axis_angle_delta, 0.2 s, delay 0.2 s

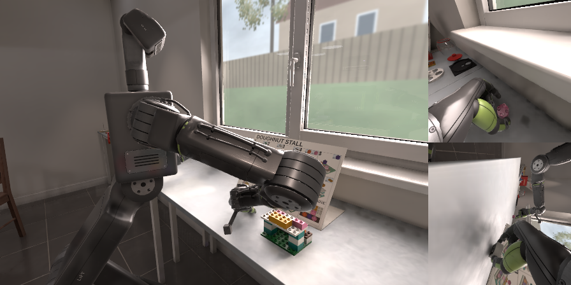R 382 -52 783, 76 23 -62, -29 96 0, 16, tips 14 25 124, 15 66 125, 6 45 62, -10 43 56, -22 42 51. L 522 495 802, 50 -7 -87, -13 -99 0, 30, tips 15 -16 124, 15 -78 126, 6 -44 74, -10 -40 66, -21 -39 60. Base. Camera -19 -738 1234, 35 91 -22, 93 -37 -3

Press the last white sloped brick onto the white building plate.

right position: -0.2 -0.1 0.1; rotation: -0.54 0.83 -0.14 0.2; gripper: 1.8; thumb: 0.0 -0.3 0.0; index: 0.0 0.2 0.0; middle: 0.0 0.0 0.0; ring: 0.0 0.0 0.0; little: 0.1 -0.1 0.0
left position: 0.0 0.0 0.0; gripper: 3.0; thumb: 0.0 0.0 0.0; index: 0.0 0.0 0.0; middle: 0.0 0.0 -0.1; ring: 0.0 0.0 -0.1; little: 0.0 0.0 0.0
base: 0.0 0.0 0.0
